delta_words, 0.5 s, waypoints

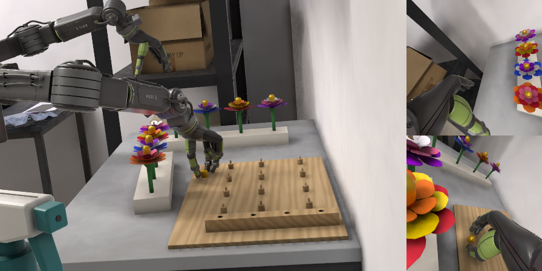R -44 454 1481, 1 100 0, 67 0 74, 29, tips 15 25 125, 24 68 126, 6 69 126, -9 40 66, -21 39 60. L -185 247 1926, 0 100 0, -80 0 -60, 96, tips 15 12 123, 21 -106 124, 4 -106 125, -13 -107 122, -28 -104 102. Base. Camera 482, -2 24 97, 100 10 0

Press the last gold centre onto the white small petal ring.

R up 1 near 1 close 29t500511500i500488500m500490500r500501499l500500500 L right 0 B500500500
